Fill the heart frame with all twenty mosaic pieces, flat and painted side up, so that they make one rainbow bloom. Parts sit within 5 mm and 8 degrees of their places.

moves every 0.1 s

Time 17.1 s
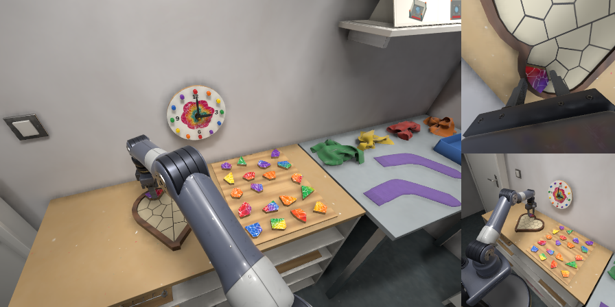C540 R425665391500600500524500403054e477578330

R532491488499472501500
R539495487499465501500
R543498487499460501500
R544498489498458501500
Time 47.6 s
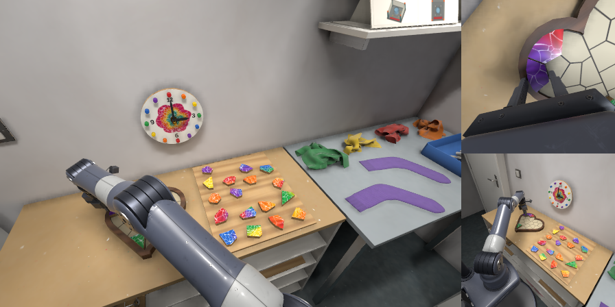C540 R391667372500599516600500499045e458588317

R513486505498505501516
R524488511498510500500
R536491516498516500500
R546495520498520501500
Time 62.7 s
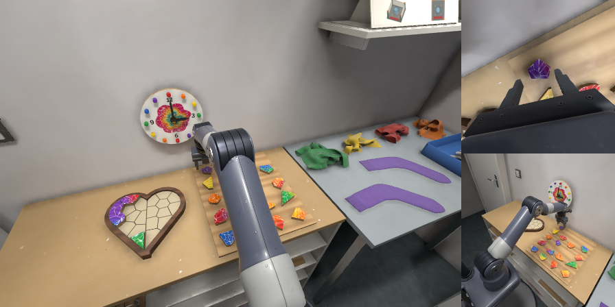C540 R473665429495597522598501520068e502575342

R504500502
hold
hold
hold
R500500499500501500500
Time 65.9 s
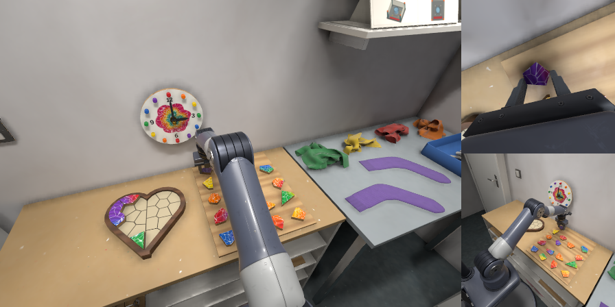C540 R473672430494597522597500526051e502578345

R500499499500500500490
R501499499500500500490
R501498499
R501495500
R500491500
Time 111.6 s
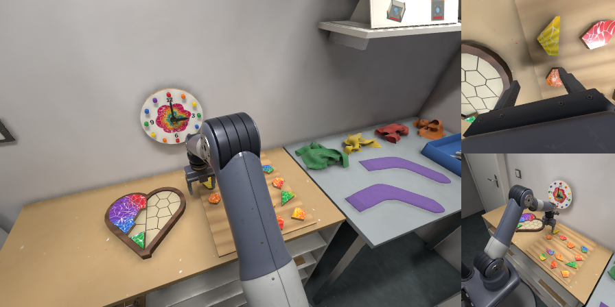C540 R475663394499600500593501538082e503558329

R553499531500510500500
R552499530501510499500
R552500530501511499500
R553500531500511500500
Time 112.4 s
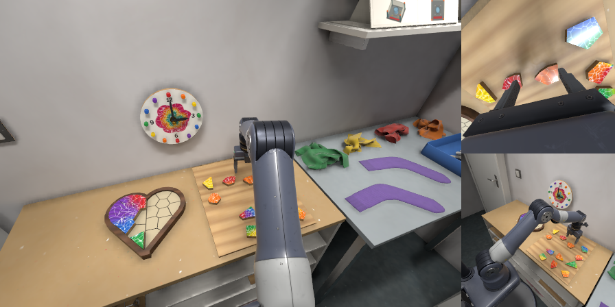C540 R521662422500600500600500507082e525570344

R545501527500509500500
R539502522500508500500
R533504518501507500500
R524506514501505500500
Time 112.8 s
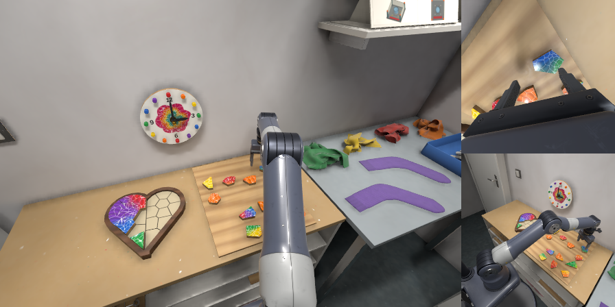C540 R539664432499600500600501494082e534582351

R516505509500504499500
R509503505
R505501502
R501500500501500500500
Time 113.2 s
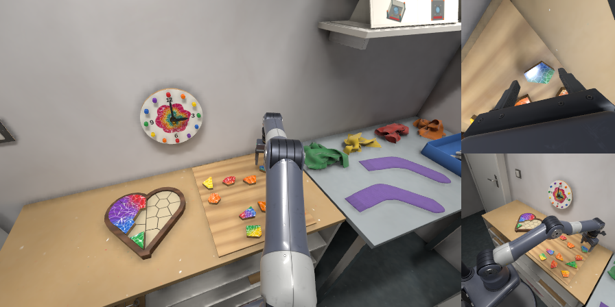C540 R544666435500600500600500490082e536588353

hold
hold
R500499499
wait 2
R499499499
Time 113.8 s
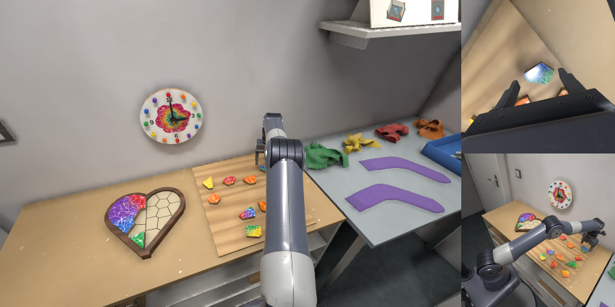C540 R544666435500600500600500490082e536587353

hold
R499499499
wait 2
R501500499
R502501498500499500500
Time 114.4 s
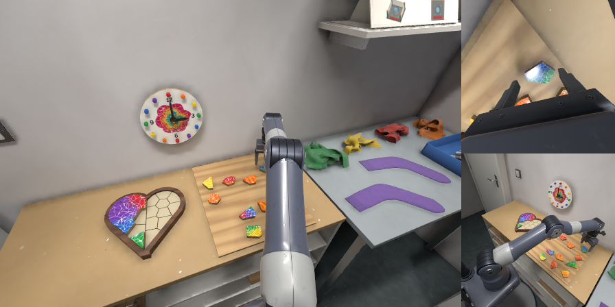C540 R544666435500600500600500490082e536587353

R502504497500498500500
R502506498500498500500
R501508498
R501509499
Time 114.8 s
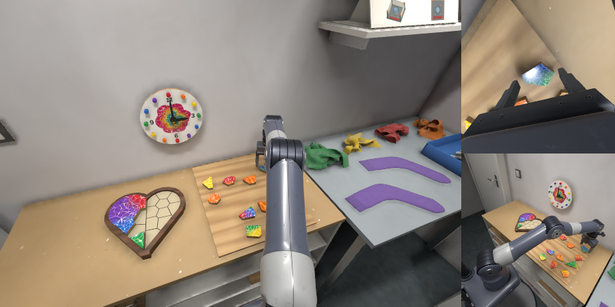C540 R544669435500600500600500493082e536588353

R500508499
R500507499
R500504499
R500502499
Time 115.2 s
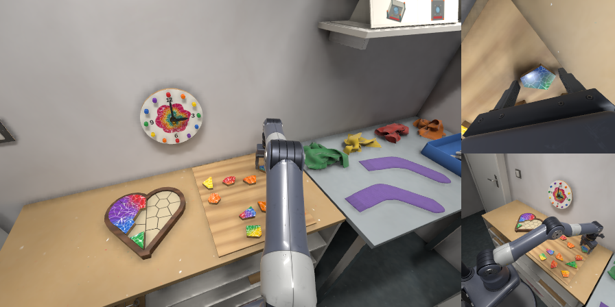C540 R545672435500600500600500493082e537589354

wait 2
R500499499500500500460
R500499499500500500460
R500499499500500500460
hold
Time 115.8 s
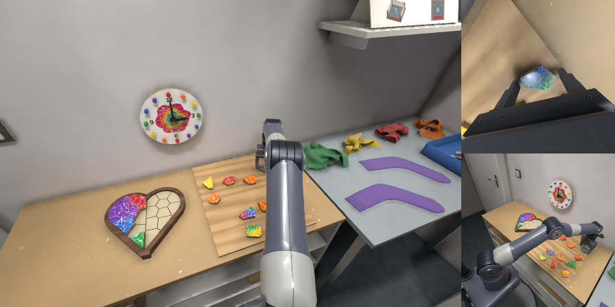C540 R545672435500600500600500493079e537590354

hold
R500499499500500500460
R500499499500500500460
R500499500500500500490
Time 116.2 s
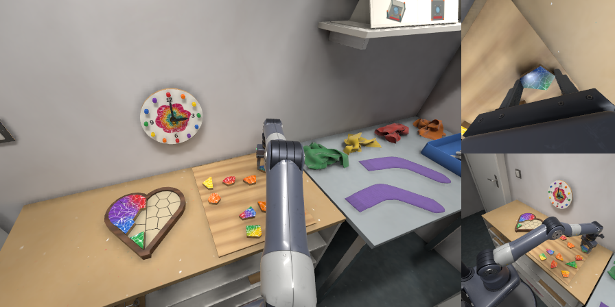C540 R545672435500600500600500493067e537590354

R500499500500500500490
R500498499500500500490
R500496498
R500491499
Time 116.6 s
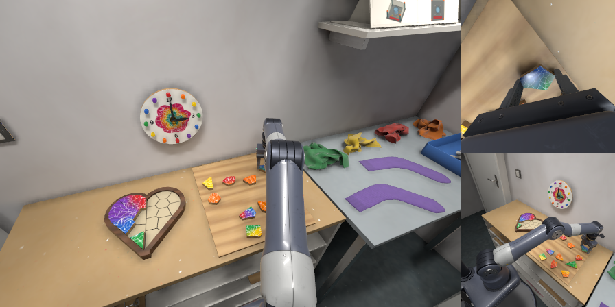C540 R545671435500600500600500493067e537589354

R500488499
R500486499
R500487499
R500490500
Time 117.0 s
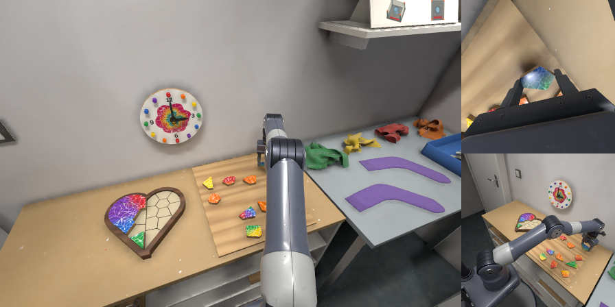C540 R545666435500600500600500493067e536587353

R500494499
hold
hold
hold
R497497497500499500500
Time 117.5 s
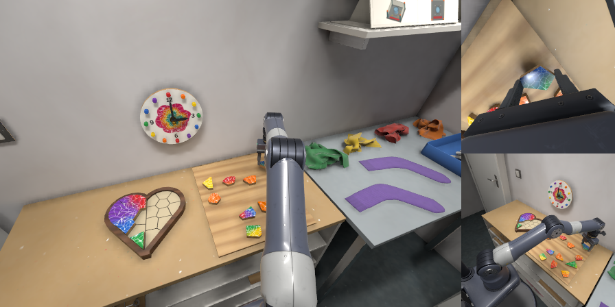C540 R544665434500600500600500493067e536587353

R491495493500497500500
R480491486500495500500
R469489479500493500500
R458490472500490500500
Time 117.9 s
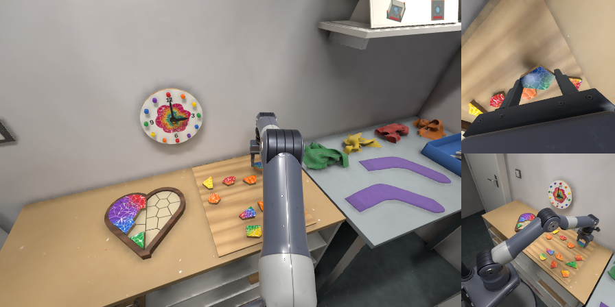C540 R536662429500600500600500500067e532578349

R451494467500488501500
R447496465500488501500
R448498465500488500500
R447499465500487500500
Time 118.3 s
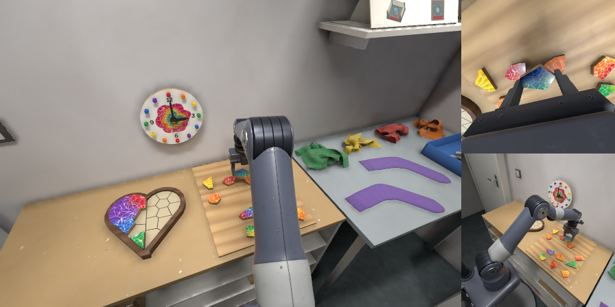C540 R511661413500600500598500521067e521564340

R447499465500487500500
R447498464500487501500
R447498464499488501500
R448499465499488500500
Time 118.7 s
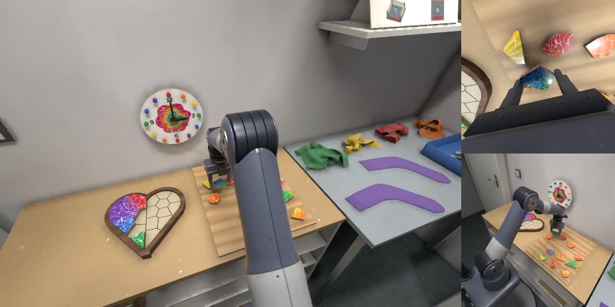C540 R487660397500600500592500539067e510557331

R448499466500487500500
R449499466500488501500
R449499466500488501500
R448499465500487500500
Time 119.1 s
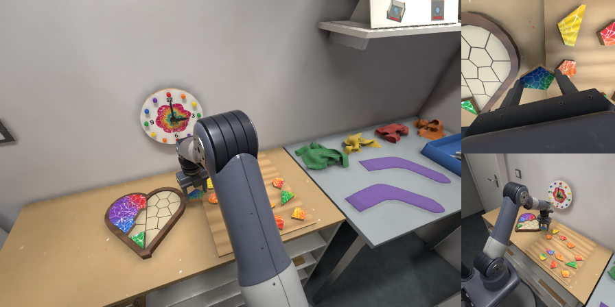C540 R464661382500600500583500556067e500554323

R447498465500487500500
R449499466500488501500
R448499466499488501500
R450499467499488500500
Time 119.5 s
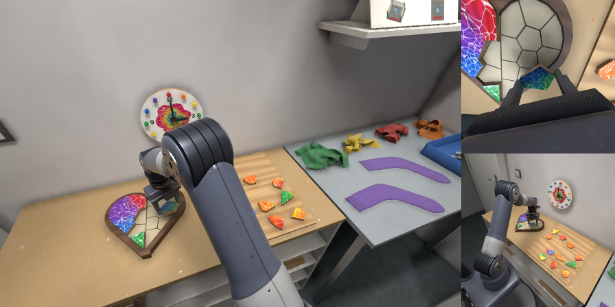C540 R441660367500600500571500571067e489554316

R453500469500488500500
R458502472500489501500
R465503477500491501500
R473505482500493501500
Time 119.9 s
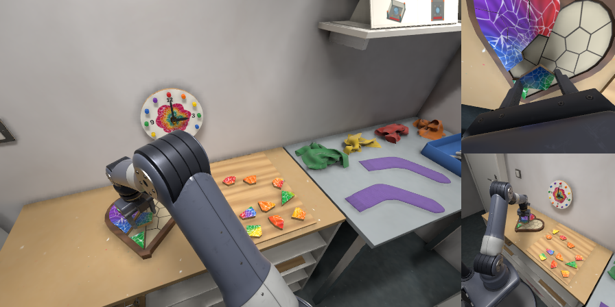C540 R423662355500600500559500581067e479557311

R480506486500495500500
R489504492500497500500
R495503496500498501500
R498501498
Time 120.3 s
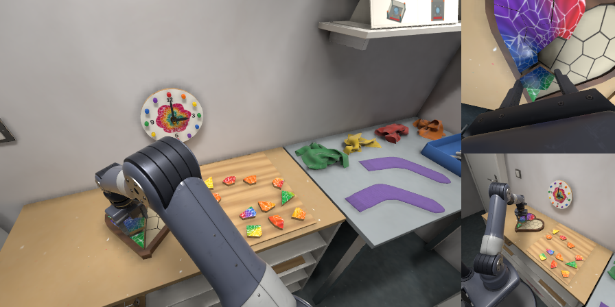C540 R418664352500600500555500583067e475559309

hold
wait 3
R502499500
R502499501
R502499501
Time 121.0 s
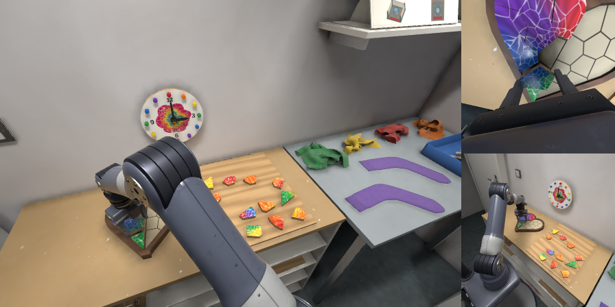C540 R418664352499600500555500583067e475559310

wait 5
R501499499
hold
R500501499
R500503499
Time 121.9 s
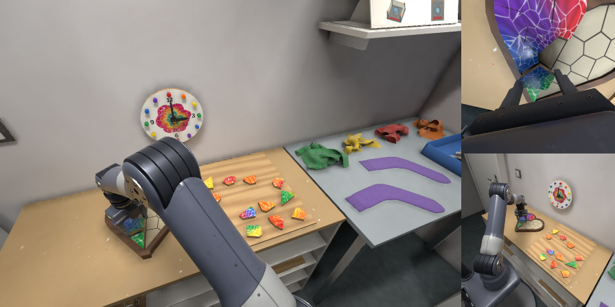C540 R418665352500600500555500583067e475560310

R501505500
R501506500
R501505499500500499500
R501504499
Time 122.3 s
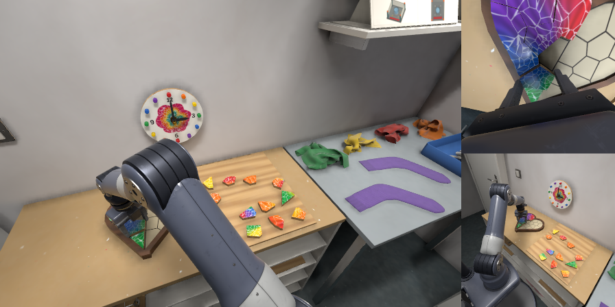C540 R418667352500600500555500583067e474561310

R501502499
R500500498
R499500498
R499501498
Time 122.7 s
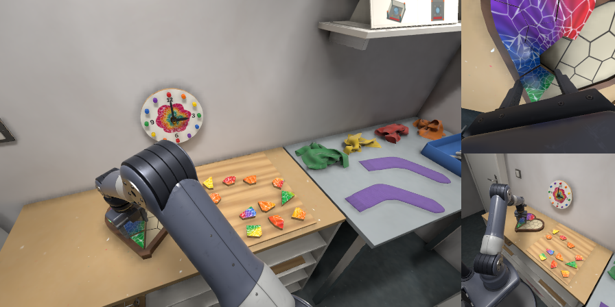C540 R418668352501600500555500583067e473562310

R500502499
R501503499
R501504499
hold
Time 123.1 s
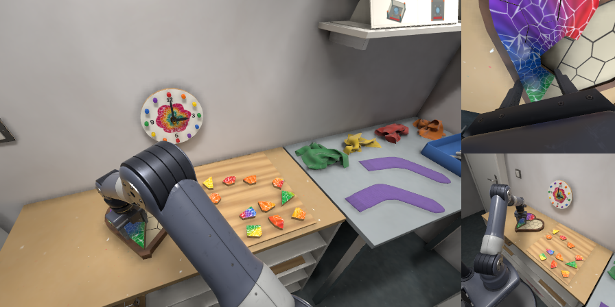C540 R417669351501600500555499583067e473562310

hold
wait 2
R501499500500500500510
R501499500500500500507
hold
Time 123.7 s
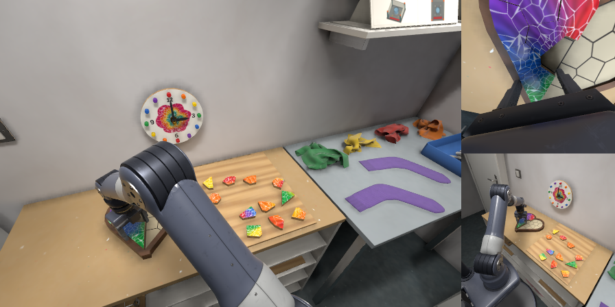C540 R417669352501600500555499584074e473562310

hold
R502498499
R501496499
R502492500
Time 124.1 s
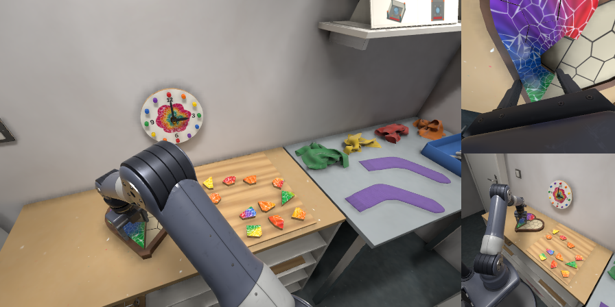C540 R417669351501600500555499584074e473562310

R505487501500499501500
R515485502499495501484
R527486504499491500500
R539490507500487500500
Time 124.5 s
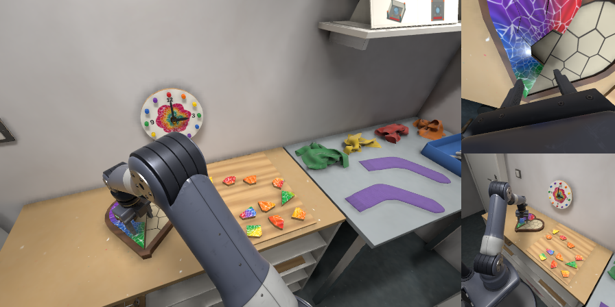C540 R424664353500600500549500587064e478557310

R551495508500482500500
R559498509500479500500
R560499510500479500500
R562499511500478500500
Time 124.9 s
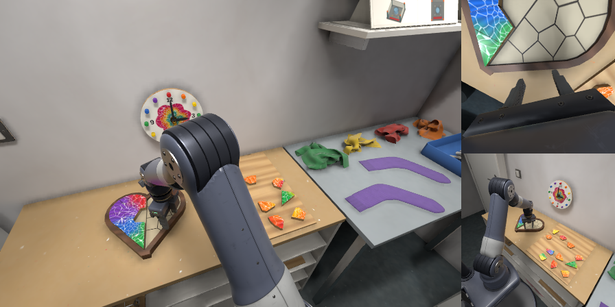C540 R451663358500600500517500599058e491549310

R562499511500478500500
R561499510500479500500
R562499510500478500500
R562499510500478499500
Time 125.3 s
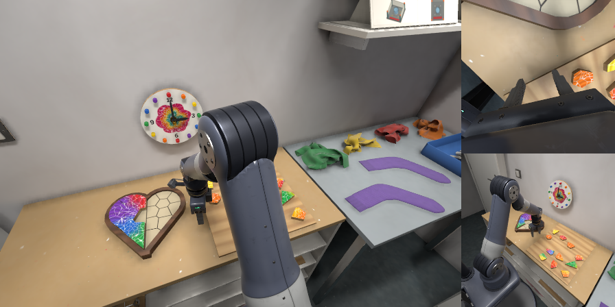C540 R478662363499600500484500599058e504544311

R563499511500478499500
R561499511500478500500
R557499510500479500500
R553500509500480499500
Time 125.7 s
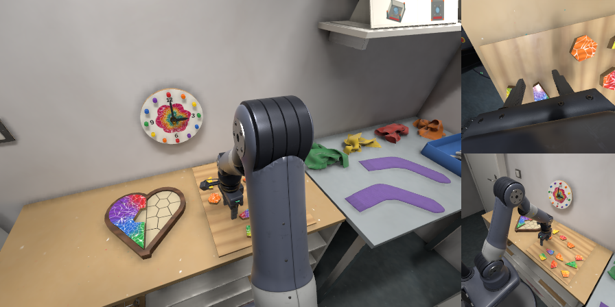C540 R504662368500600500454500589058e516542312

R547502509500482499500
R537504507500486500500
R528505505500489500500
R520505503501492500500
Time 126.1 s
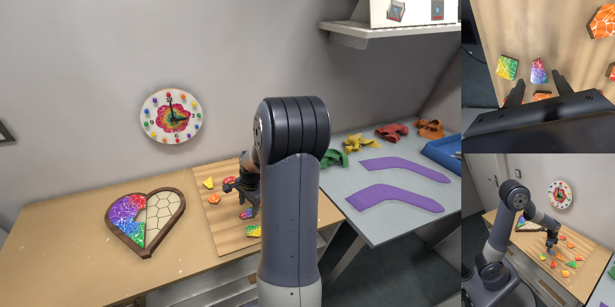C540 R519664371500600500437500577058e524542315

R511503502501496500500
R505501500500498499500
hold
R500500500
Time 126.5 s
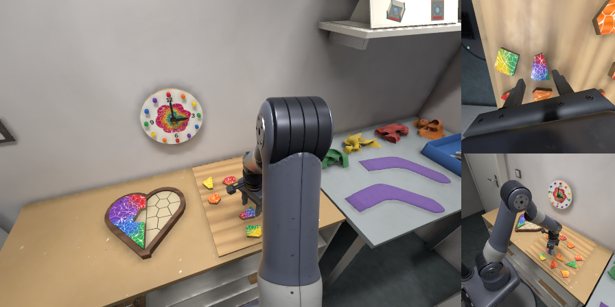C540 R521665371500600500434500575058e525543316

hold
hold
hold
hold
R500500499
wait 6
R499500500
R499502500
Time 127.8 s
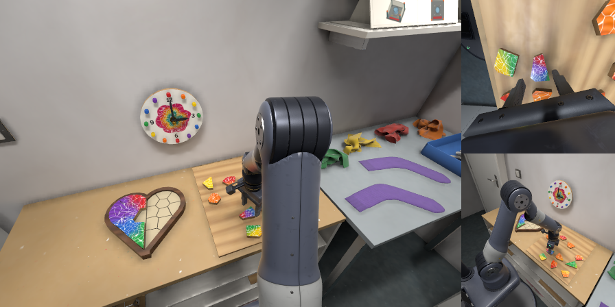C540 R521665371500600500434500575058e525543316

R499505499
R500507499
R500509499
R500511499
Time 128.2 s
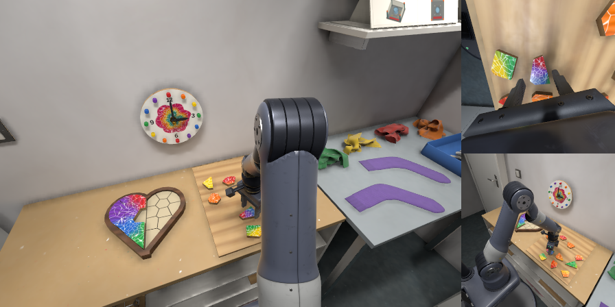C540 R520669371501600500434500576058e524544318

R500510500
R501508500
R501505499
R500502499
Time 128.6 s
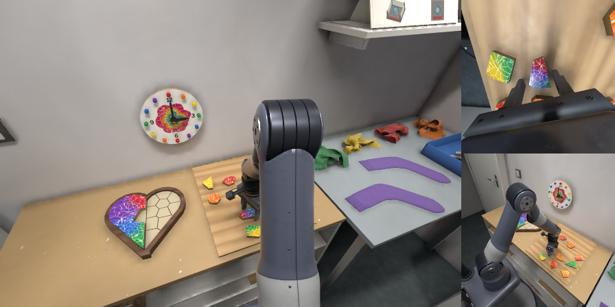C540 R520672371500600500434500575058e524546321

hold
R500500500
R501500500500500501460
R501500499500500501460
R500499499500500500460
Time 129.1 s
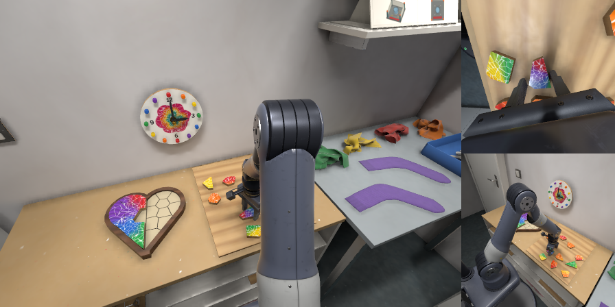C540 R520673371500600500434500575045e524546321

R500499500500500500460
R500499500500500500490
R500500499500501500490
R500499499501500500490
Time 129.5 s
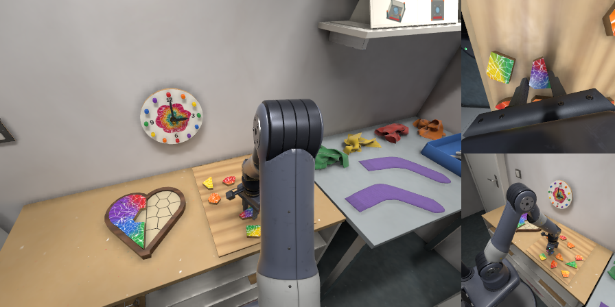C540 R520672371500600500435500576041e524546321

R501498500
R501495500500500500500
R500491499
R500488499
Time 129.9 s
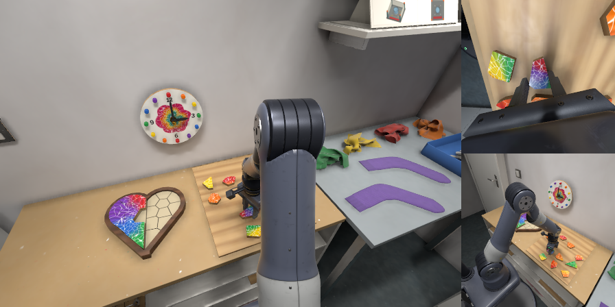C540 R520670371500600500435500576041e524545319

R500486499
R500486500
R500490500
R501494500
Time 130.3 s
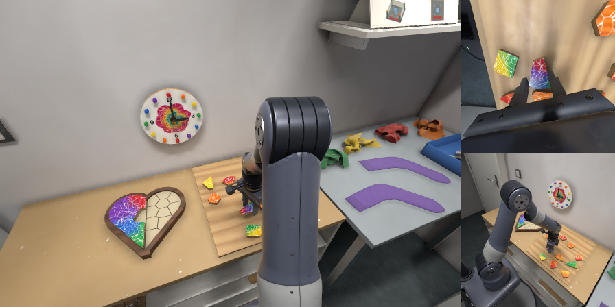C540 R520665371500600500435500576041e525543316

R501497500
hold
hold
R496498499500503500500
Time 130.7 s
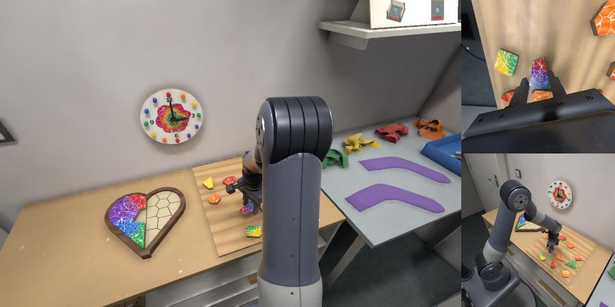C540 R520664371500600500435500576041e525543315

R490495499500506500500
R478492498500512500500
R465491497500519500500
R452493497500525500500
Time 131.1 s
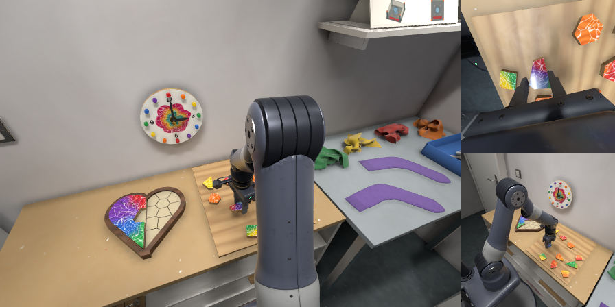C540 R508661370500600500454500589041e521542313

R444496496500530500500
R442498496500532500500
R440499496500534500500
R441500496500534500500
